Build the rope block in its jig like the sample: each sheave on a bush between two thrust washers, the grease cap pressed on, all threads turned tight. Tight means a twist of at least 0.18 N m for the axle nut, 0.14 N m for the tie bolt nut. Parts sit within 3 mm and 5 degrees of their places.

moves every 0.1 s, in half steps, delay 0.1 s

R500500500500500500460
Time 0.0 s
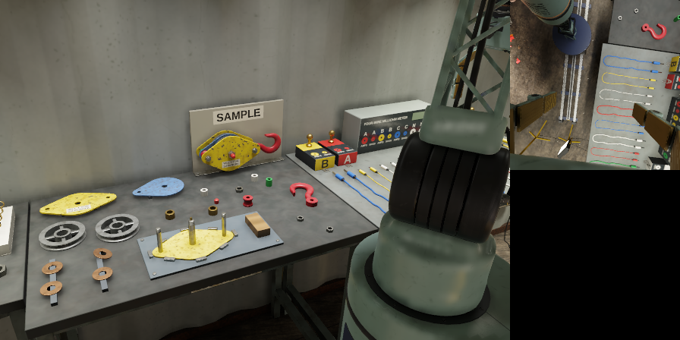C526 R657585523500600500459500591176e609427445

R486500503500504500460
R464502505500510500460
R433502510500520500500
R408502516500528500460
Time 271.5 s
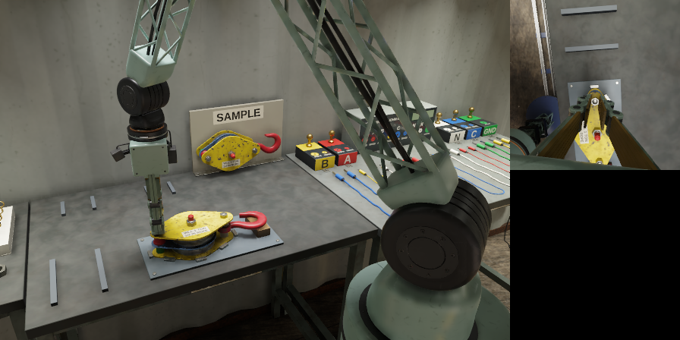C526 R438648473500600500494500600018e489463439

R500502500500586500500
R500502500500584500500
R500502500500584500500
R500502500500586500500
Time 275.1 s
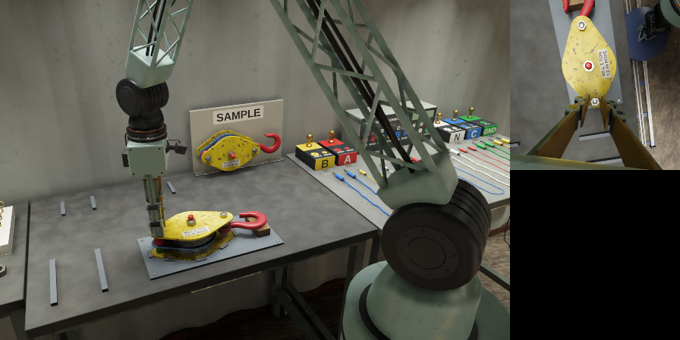C526 R438649473500600500526500403029e489463438

R500500500500414500500
R500500500500414500500
R500500500500414500500
R501500502500414500500
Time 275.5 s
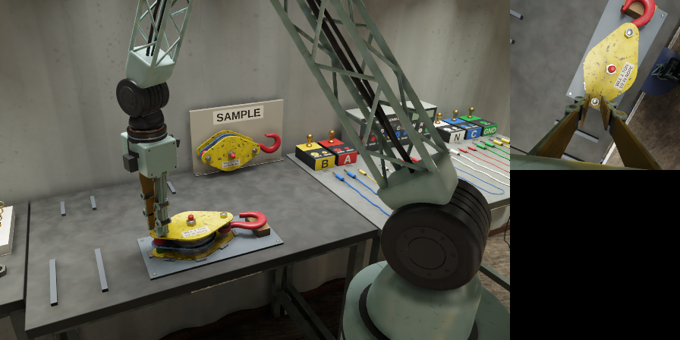C526 R438649473500600500583500444029e489463438

R501500502500416500500
R500500500500416500500
R499500498499414498500
R500500500499414498500
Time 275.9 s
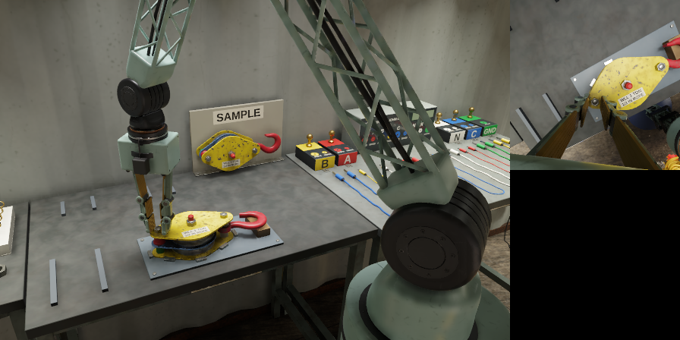C526 R438649473500600500600500494029e489463438

R500500500500414500500
R500500500500414500500
R500500500500414500500
R500502500500416500500
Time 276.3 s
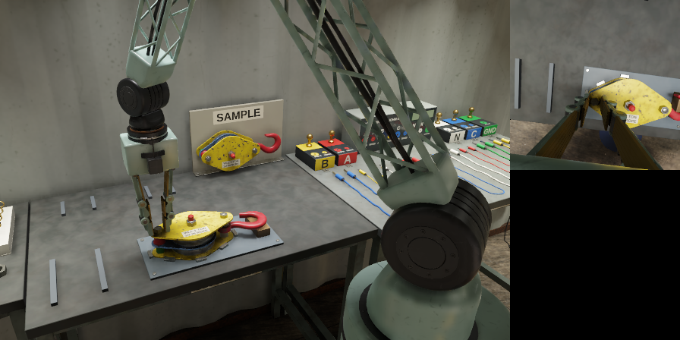C526 R438649473500600500584500554029e489463438

R502500499500416500500
R500500500500414500500
R500500500500414500500
R500500500500414500500
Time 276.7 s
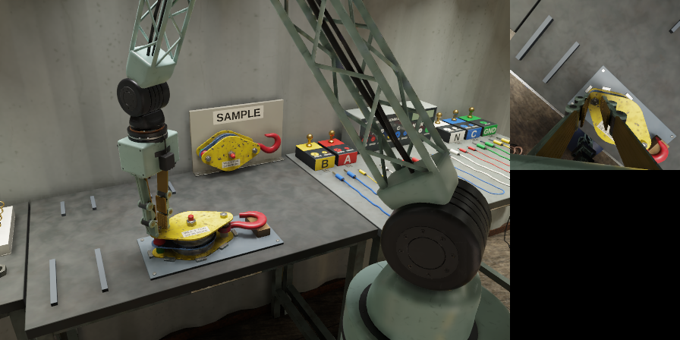C526 R438649473500600500537500593029e489463439

R500500500500416500500
R500500500500414500500
R500500500500414500500
R500500500500414500500
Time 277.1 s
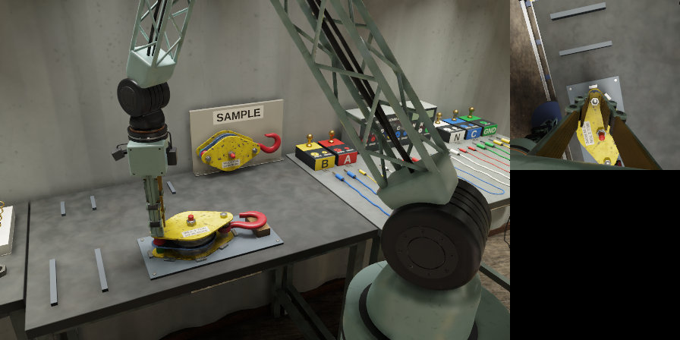C526 R438649473500600500476500597029e489463439

R500500500500416500500
R500500500500416500500
R500500500500414500500
R500500500500414500500
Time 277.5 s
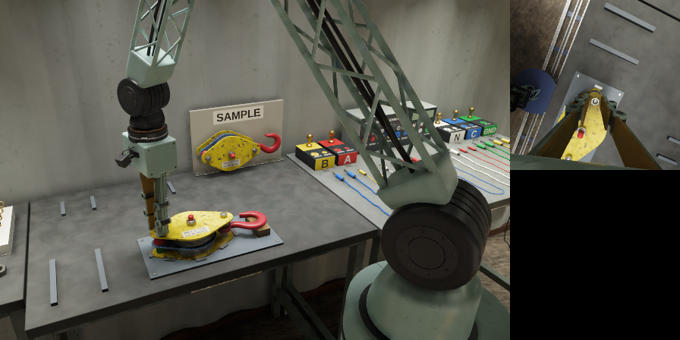C526 R438649473500600500419500559029e489463439

R500500500500414500500
R500500500500414500500
R500500500500414500500
R500500500500426500500
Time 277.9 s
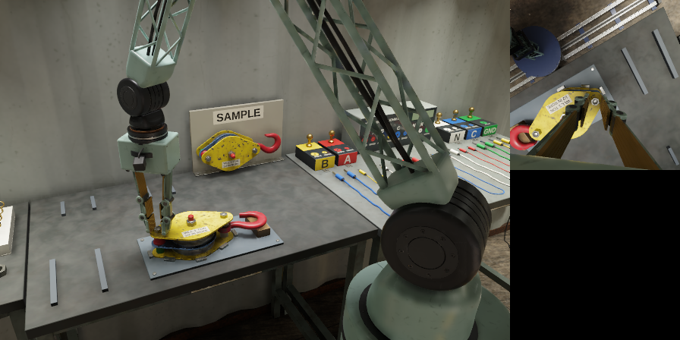C526 R438649473500600500400500508029e489463439

R500500500500456500500
hold
hold
hold
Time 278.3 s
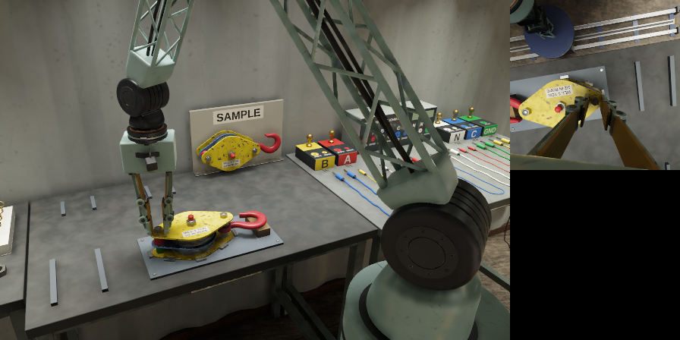C526 R438649473500600500401500489029e489463439

R500500500500500500478
hold
hold
hold
hold
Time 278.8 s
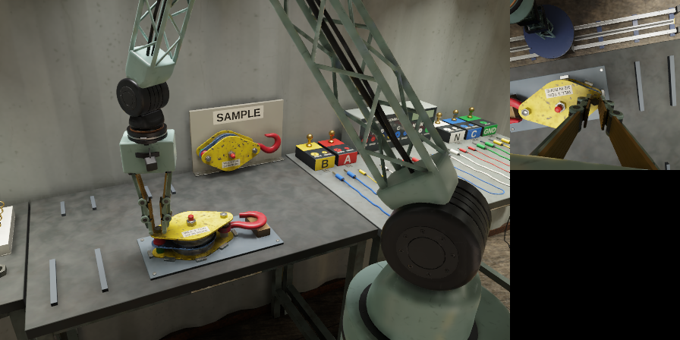C526 R438649473500600500401500488018e489463439

hold
R500500500500512500500
R500500500500542500500
R500500500500570500500
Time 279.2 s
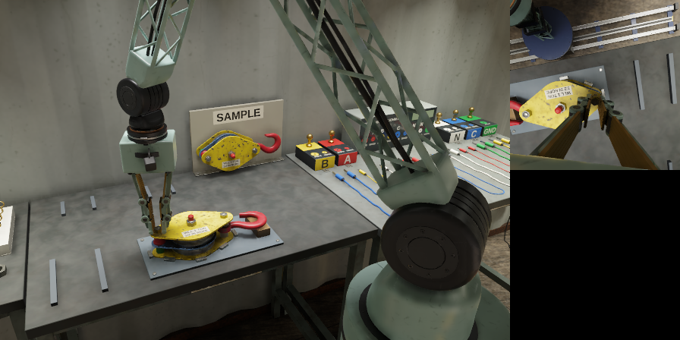C526 R438649473500600500400500501018e489463439

R500500500500584500500
R500500500500586500500
R500500500500586500500
R500500500500586500500
